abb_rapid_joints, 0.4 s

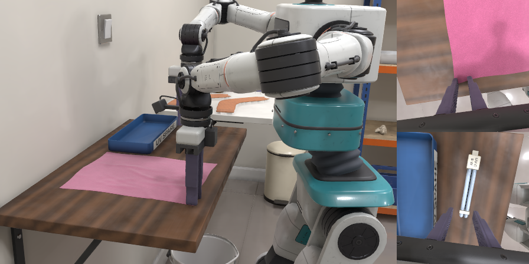R joints 107 46 -110 123 -85 76 1, 368 -169 69, 1 1 -100, -96 27 0, 50. L joints 94 60 -108 127 83 -77 53, 352 240 13, 0 0 -100, -24 -97 0, 24. Torso joints 369. Base. Camera 349 1154 434, 0 -96 -29, -100 0 2
T_ROB_R: MoveAbsJ [106.6,45.7,-110.0,123.3,-84.7,76.4,1.0], vmax, fine, tool0;
T_ROB_R: g_MoveTo 50.1;
T_ROB_L: MoveAbsJ [94.4,60.3,-108.2,127.0,82.9,-77.2,53.0], vmax, fine, tool0;
T_ROB_L: g_MoveTo 23.8;
Set_torso [369.0];
Set_base [0.0,0.0,0.0];

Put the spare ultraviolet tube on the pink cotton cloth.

T_ROB_R: MoveAbsJ [108.5,65.9,-112.4,131.6,-88.2,80.8,-8.7], vmax, fine, tool0;
T_ROB_R: g_MoveTo 57.7;
T_ROB_L: MoveAbsJ [94.1,60.1,-108.5,126.8,82.5,-76.9,53.0], vmax, fine, tool0;
Set_torso [370.6];
